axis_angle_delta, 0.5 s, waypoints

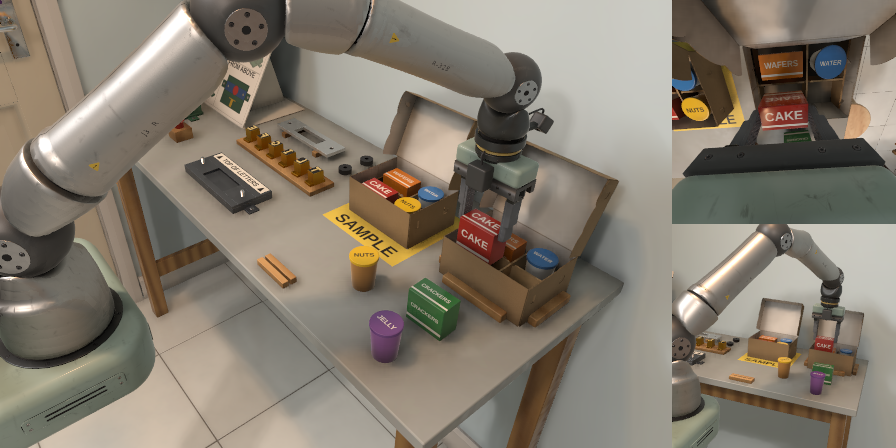R 614 -267 118, 0 -1 -100, 1 -100 1, 66. Base. Camera 11 -663 610, 50 64 -59, 79 -62 0

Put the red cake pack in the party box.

position: 0.0 -0.1 -5.3; rotation: 0.57 0.48 -0.67 0.4; gripper: 6.2
base: 0.0 0.0 0.0
